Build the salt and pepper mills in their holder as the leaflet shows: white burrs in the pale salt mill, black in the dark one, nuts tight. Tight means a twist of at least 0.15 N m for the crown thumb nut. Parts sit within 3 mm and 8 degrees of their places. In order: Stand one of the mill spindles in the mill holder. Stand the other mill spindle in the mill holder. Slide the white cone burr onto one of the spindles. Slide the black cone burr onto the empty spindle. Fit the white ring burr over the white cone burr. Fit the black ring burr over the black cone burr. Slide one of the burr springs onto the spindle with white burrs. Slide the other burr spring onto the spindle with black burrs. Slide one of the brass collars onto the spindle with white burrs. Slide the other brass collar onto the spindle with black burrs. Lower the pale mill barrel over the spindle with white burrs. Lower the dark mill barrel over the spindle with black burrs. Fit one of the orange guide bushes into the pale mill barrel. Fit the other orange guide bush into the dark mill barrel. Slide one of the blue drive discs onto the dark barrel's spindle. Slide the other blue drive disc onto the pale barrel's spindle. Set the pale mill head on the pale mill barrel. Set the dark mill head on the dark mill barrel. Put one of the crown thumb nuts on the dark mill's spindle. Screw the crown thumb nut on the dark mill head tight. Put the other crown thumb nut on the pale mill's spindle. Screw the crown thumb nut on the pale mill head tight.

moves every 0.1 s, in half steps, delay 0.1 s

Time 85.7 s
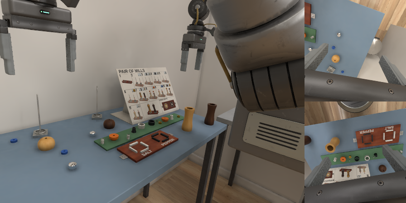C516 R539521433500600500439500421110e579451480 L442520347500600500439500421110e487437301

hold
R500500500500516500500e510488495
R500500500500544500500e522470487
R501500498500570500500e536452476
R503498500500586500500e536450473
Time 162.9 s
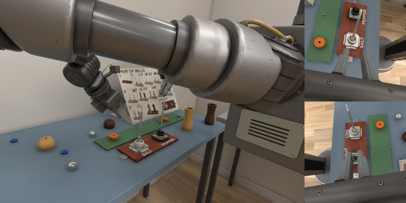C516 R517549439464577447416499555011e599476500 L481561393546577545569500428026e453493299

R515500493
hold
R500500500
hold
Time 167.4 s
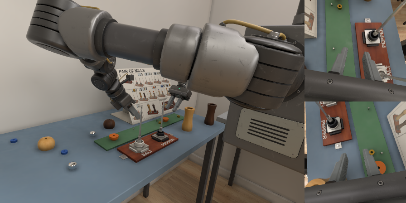C516 R530577475455577454429500570033e620495511 L491575438554576535554500416033e454498356

R551526591500508500500 L549528595500510500500
R553524588500506500500 L550528593502516501500
R556524585501504498500e548524504 L550532590502524501500
R556522580 L547532583502530501500
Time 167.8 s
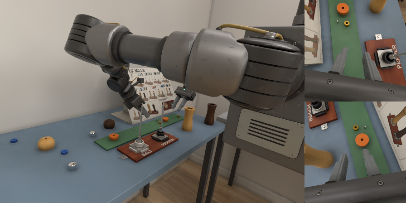C516 R540582494453576456432500574033e631500513 L501581458558576529546500411033e466503379

R550520569500502500500 L538528568500528500500
R542516556 L530520552500524500500
R530510538 L517514531502518501500
R520506521501502498500 L509506516502512501500
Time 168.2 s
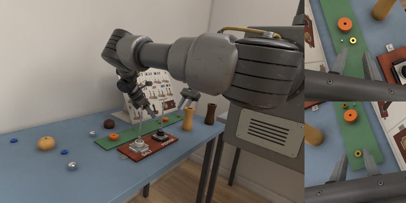C516 R550586507452576457433500574033e637502513 L509586471562576517527499404033e481508396

R509502508
L500500500
hold
hold
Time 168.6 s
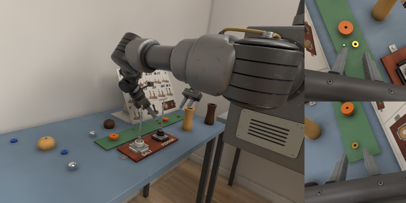C516 R552587509452577457434501575033e638502513 L509586472563576516524500403033e483508398

L521506505
L542514510
L550528512
L541536511
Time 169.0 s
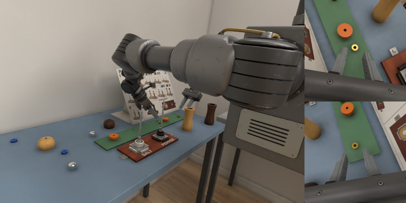C516 R552587509452577457434501575033e638502513 L515588473563576516524500403033e485510400

L523536506
L509528501
L501516498
hold
